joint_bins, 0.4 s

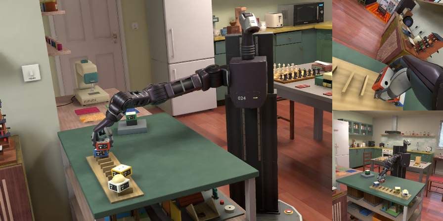R joints 73 56 -52 50 36 -81 63, 556 -570 99, 5 1 -100, 28 -96 0, 32, tips 13 5 105, 18 71 106, 5 28 68, -10 70 102, -17 32 45. Torso joints 547. Base. Camera 2017 114 667, -93 -26 -27, -24 97 -8

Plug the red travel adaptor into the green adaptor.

151 198 65 201 179 131 150 54 128 128 128 128 128 128 128 128 128 128 126 128 128 128 128 127 128 128 128
